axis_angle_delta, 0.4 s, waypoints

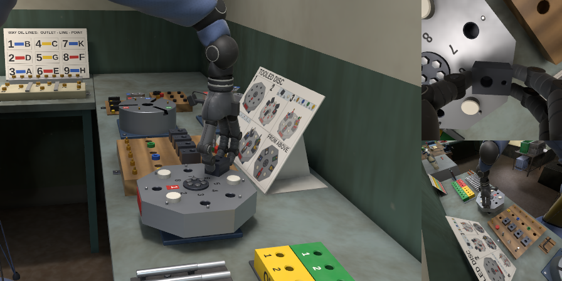R 522 -772 926, 0 0 -100, 93 37 0, 47, tips 0 -35 176, 15 34 177, -15 34 177. Camera -166 -1609 1356, 59 74 -33, 79 -61 3

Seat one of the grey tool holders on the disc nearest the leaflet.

position: 0.0 0.0 0.6; rotation: 0.07 0.37 -0.92 0.3; gripper: 5.4; thumb: 0.0 -0.4 0.1; index: 0.0 0.4 0.0; middle: 0.0 0.4 0.0
